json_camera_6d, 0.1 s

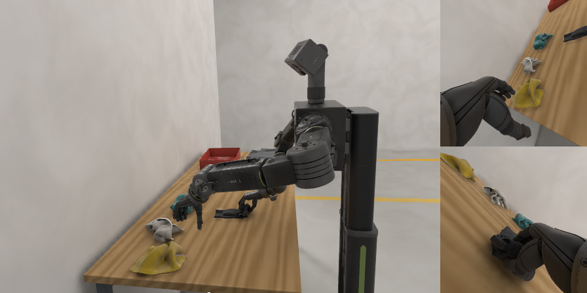R 121 309 1546, -32 91 25, -94 -34 1, 18, tips 13 24 104, 18 55 106, 3 54 105, -11 51 103, -24 50 91. L -91 239 1022, 0 96 28, 69 20 -70, 66, tips 12 0 104, 18 -78 105, 4 -79 105, -11 -79 102, -23 -80 90. Base. Camera 676, -6 -97 -22
{"right": {"position": [0.121, 0.309, 1.546], "rotation": [-0.091, 0.229, -0.969, -0.942, -0.335, 0.009], "gripper": 0.018, "thumb": [0.013, 0.024, 0.104], "index": [0.018, 0.055, 0.106], "middle": [0.003, 0.054, 0.105], "ring": [-0.011, 0.051, 0.103], "little": [-0.024, 0.050, 0.091]}, "left": {"position": [-0.091, 0.239, 1.022], "rotation": [0.726, -0.190, 0.661, 0.687, 0.205, -0.697], "gripper": 0.066, "thumb": [0.012, 0.000, 0.104], "index": [0.018, -0.078, 0.105], "middle": [0.004, -0.079, 0.105], "ring": [-0.011, -0.079, 0.102], "little": [-0.023, -0.080, 0.090]}, "base": [0.000, 0.000, 0.000]}

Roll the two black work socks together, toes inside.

{"right": {"position": [0.117, 0.305, 1.545], "rotation": [-0.100, 0.224, -0.970, -0.974, -0.219, 0.050], "gripper": 0.003, "thumb": [0.014, 0.031, 0.102], "index": [0.018, 0.050, 0.104], "middle": [0.004, 0.052, 0.104], "ring": [-0.011, 0.049, 0.103], "little": [-0.023, 0.051, 0.091]}, "left": {"position": [-0.092, 0.239, 1.022], "rotation": [0.726, -0.190, 0.661, 0.687, 0.205, -0.697], "gripper": 0.066, "thumb": [0.012, 0.000, 0.104], "index": [0.018, -0.078, 0.105], "middle": [0.004, -0.079, 0.105], "ring": [-0.011, -0.079, 0.102], "little": [-0.023, -0.080, 0.089]}, "base": [0.000, 0.000, 0.000]}
